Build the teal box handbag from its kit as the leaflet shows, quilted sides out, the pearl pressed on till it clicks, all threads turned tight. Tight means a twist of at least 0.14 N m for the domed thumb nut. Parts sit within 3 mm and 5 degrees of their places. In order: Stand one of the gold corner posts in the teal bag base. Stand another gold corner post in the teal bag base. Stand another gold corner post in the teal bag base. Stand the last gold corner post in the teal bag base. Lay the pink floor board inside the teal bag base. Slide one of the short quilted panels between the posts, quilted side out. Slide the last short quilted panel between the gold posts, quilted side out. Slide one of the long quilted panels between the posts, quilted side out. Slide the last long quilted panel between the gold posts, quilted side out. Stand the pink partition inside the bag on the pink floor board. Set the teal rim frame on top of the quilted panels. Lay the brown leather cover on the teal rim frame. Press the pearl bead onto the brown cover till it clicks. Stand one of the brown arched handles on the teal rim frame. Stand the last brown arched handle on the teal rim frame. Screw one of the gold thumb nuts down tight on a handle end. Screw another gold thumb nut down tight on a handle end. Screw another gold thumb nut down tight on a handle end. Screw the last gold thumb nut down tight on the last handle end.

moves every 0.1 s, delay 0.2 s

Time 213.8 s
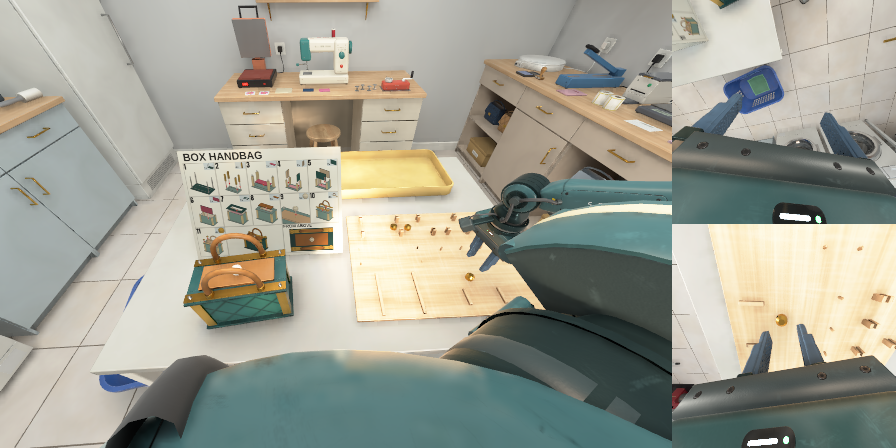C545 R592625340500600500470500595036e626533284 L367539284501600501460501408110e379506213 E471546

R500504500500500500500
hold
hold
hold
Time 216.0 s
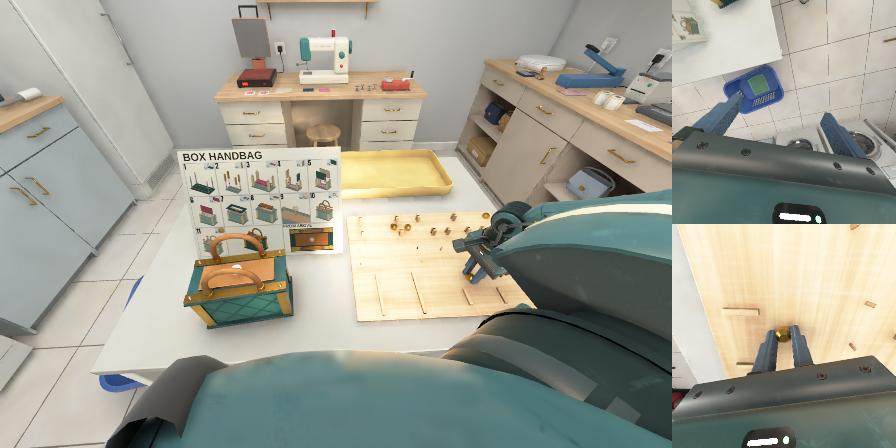C545 R593639340499600500470500595021e623535292 L367539284501600500460501408110e379506213 E471546

hold
R500497500e502502497
R500492500e503502493
R500482500
R499473501500499500500
R492464504500497500500
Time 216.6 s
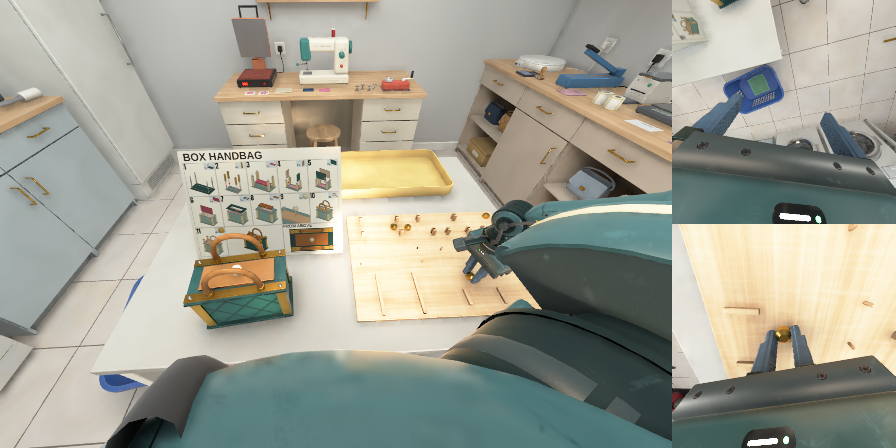C545 R593638340499600500470500595021e624535290 L367539284501600500460501408110e379505213 E471546

R484458508500494500500
R470455515500489500500
R458455520500485500500
R446456524499481500500
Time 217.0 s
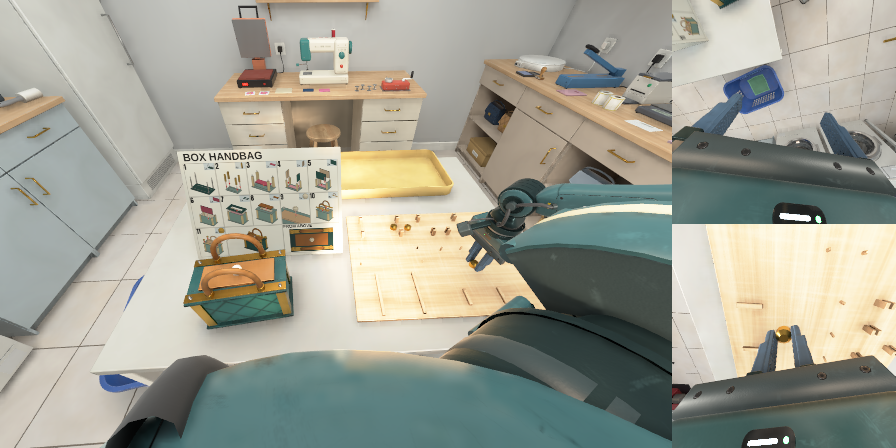C545 R590624341499600500465499594021e625534285 L367540284501600500460501408110e379506213 E471546

R440456525499478500500
R438456523500476500500
R438456520500476500500
R438460517500477500500
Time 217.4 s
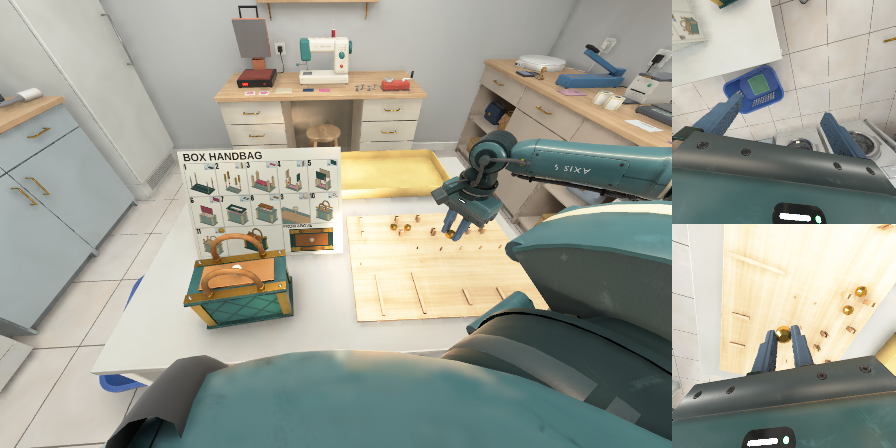C545 R569604351499600500442500581021e621536298 L367540284501600500460501408110e379506213 E471546

R437467514500477500500e461496547 Le500500501
R438478511500477500500e458492542
R439488509501477500500e454494539
R439496505500477500500
